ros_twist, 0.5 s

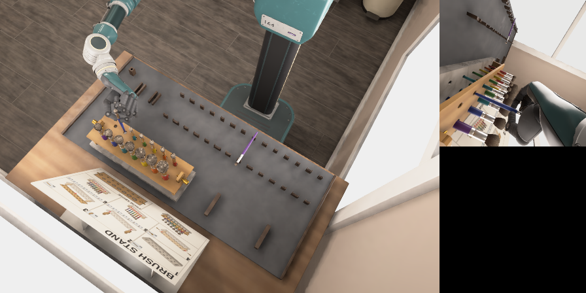R 591 -256 182, 91 30 -28, -31 95 2, 0, tips 17 34 106, 19 54 108, 7 44 69, -10 41 61, -22 40 55. Base. Camera 857 161 1083, -36 -14 -92, -48 88 6

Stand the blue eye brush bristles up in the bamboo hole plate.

twist: {linear: {x: -0.001, y: 0.000, z: -0.010}, angular: {x: 0.00, y: 0.00, z: 0.00}}
gripper: {position: 0.000}
thumb: {thumb_x: 0.000, thumb_y: 0.000, thumb_z: 0.000}
index: {index_x: 0.000, index_y: 0.000, index_z: 0.000}
middle: {middle_x: 0.000, middle_y: 0.000, middle_z: 0.000}
ring: {ring_x: 0.000, ring_y: 0.000, ring_z: 0.000}
little: {little_x: 0.000, little_y: 0.000, little_z: 0.000}
cmd_vel: {linear: {x: 0.000, y: 0.000}, angular: {z: 0.000}}
